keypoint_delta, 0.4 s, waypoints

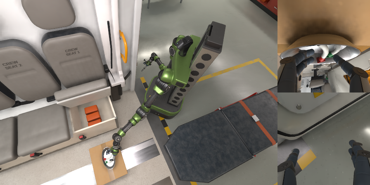R 187 1620 1312, -52 85 6, 24 8 97, 126, tips 0 -75 146, 12 74 147, -12 74 147. L -182 1526 92, -48 78 -40, 46 -17 -87, 49, tips 0 34 146, 12 -33 147, -12 -33 147. Camera 1774, 6 88 47, 100 -7 0

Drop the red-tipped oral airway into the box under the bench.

R500500500 L497512498503500496498501504t500500500i500500500m500500500
